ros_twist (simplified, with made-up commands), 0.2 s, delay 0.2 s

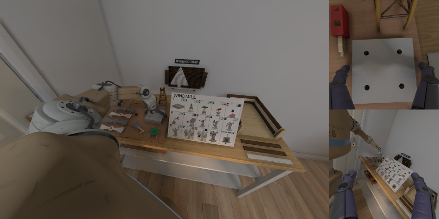R 382 -259 367, 5 100 -7, 95 -3 30, 126, tips 0 -74 146, 0 74 147. L 445 579 27, 33 21 -92, 55 -83 1, 126, tips 0 86 139, 0 -87 139. Base. Head 48 41. Camera 76 63 635, 50 56 -66, 74 -67 0

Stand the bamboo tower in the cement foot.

right_twist: {linear: {x: 0.000, y: 0.000, z: 0.000}, angular: {x: 0.00, y: 0.00, z: 0.00}}
right_gripper: {position: 0.126}
right_thumb: {thumb_x: 0.000, thumb_y: 0.000, thumb_z: 0.000}
right_index: {index_x: 0.000, index_y: 0.000, index_z: 0.000}
left_twist: {linear: {x: -0.007, y: 0.001, z: 0.036}, angular: {x: 0.00, y: 0.00, z: 0.00}}
left_gripper: {position: 0.126}
left_thumb: {thumb_x: 0.000, thumb_y: 0.000, thumb_z: 0.000}
left_index: {index_x: 0.000, index_y: 0.000, index_z: 0.000}
cmd_vel: {linear: {x: 0.000, y: 0.000}, angular: {z: 0.00}}
head: {pan: 0.00, tilt: 0.00}
